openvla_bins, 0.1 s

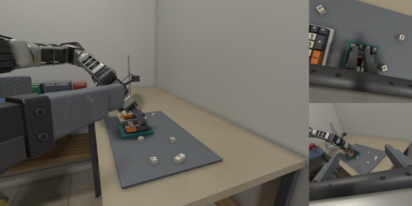R -92 -12 154, 35 -19 92, 94 11 -33, 110. L -55 59 639, 54 72 44, 37 27 -89, 14. Camera 299, 2 -96 -28

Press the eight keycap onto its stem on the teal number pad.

128 128 128 128 128 128 255 128 132 129 128 128 128 18
